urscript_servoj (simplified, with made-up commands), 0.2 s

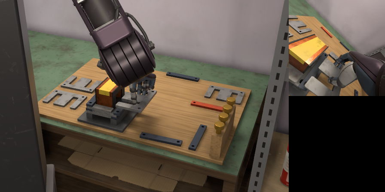R joints -39 23 13 107 1 -41 43, 241 -367 98, 1 0 -100, 84 -54 1, 34, tips 14 16 104, 21 63 105, 6 63 105, -9 36 47, -18 35 43. Torso joints 908. Base. Camera -756 -202 700, 85 -15 -51, -17 -98 1
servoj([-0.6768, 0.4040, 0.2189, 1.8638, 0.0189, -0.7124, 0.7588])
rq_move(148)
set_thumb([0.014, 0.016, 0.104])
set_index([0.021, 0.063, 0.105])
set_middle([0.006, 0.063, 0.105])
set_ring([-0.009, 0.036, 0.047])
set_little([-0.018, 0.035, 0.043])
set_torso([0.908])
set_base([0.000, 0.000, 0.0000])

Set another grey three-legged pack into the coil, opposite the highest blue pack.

servoj([-0.6539, 0.3745, 0.2039, 1.8224, -0.0128, -0.6869, 0.7549])
rq_move(196)
set_thumb([0.018, 0.053, 0.089])
set_index([0.018, 0.043, 0.100])
set_middle([0.005, 0.045, 0.099])
set_ring([-0.009, 0.037, 0.046])
